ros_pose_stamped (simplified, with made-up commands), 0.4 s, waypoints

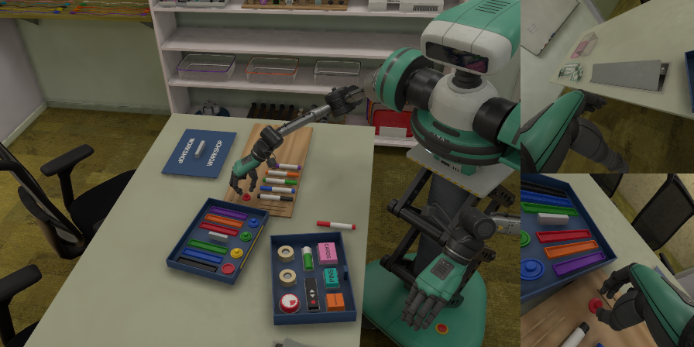R 492 -476 52, 0 0 -100, 87 -49 0, 22, tips 15 29 125, 24 65 125, 7 65 126, -10 40 66, -22 39 60. L 552 294 246, 1 0 -100, -100 0 -1, 96, tips 15 12 123, 21 -106 124, 4 -106 125, -13 -107 122, -28 -104 102. Base. Camera 1216 642 1196, -45 -63 -63, -78 62 -6
right_pose: {position: {x: 0.4925, y: -0.4756, z: 0.0518}, orientation: {x: 0.864, y: 0.503, z: 0.000, w: 0.001}}
right_gripper: {position: 0.0217}
right_thumb: {thumb_x: 0.0151, thumb_y: 0.0285, thumb_z: 0.1246}
right_index: {index_x: 0.0237, index_y: 0.0653, index_z: 0.1253}
right_middle: {middle_x: 0.0068, middle_y: 0.0652, middle_z: 0.1257}
right_ring: {ring_x: -0.0100, ring_y: 0.0400, ring_z: 0.0660}
right_little: {little_x: -0.0216, little_y: 0.0388, little_z: 0.0599}
left_pose: {position: {x: 0.5517, y: 0.2937, z: 0.2459}, orientation: {x: -0.707, y: 0.707, z: -0.005, w: 0.003}}
left_gripper: {position: 0.0960}
left_thumb: {thumb_x: 0.0151, thumb_y: 0.0120, thumb_z: 0.1231}
left_index: {index_x: 0.0211, index_y: -0.1057, index_z: 0.1242}
left_middle: {middle_x: 0.0040, middle_y: -0.1062, middle_z: 0.1253}
left_ring: {ring_x: -0.0125, ring_y: -0.1069, ring_z: 0.1215}
left_little: {little_x: -0.0281, little_y: -0.1044, little_z: 0.1022}
base: {forward: 0.0000, left: 0.0000, turn_left: 0.000}

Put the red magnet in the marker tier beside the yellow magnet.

right_pose: {position: {x: 0.4920, y: -0.4755, z: 0.0335}, orientation: {x: 0.864, y: 0.503, z: 0.001, w: 0.002}}
right_gripper: {position: 0.0045}
right_thumb: {thumb_x: 0.0152, thumb_y: 0.0377, thumb_z: 0.1246}
right_index: {index_x: 0.0237, index_y: 0.0565, index_z: 0.1254}
right_middle: {middle_x: 0.0068, middle_y: 0.0547, middle_z: 0.1258}
right_ring: {ring_x: -0.0103, ring_y: 0.0400, ring_z: 0.0655}
right_little: {little_x: -0.0215, little_y: 0.0395, little_z: 0.0597}
left_pose: {position: {x: 0.5517, y: 0.2938, z: 0.2459}, orientation: {x: -0.707, y: 0.707, z: -0.005, w: 0.003}}
base: {forward: 0.0001, left: 0.0000, turn_left: 0.000}
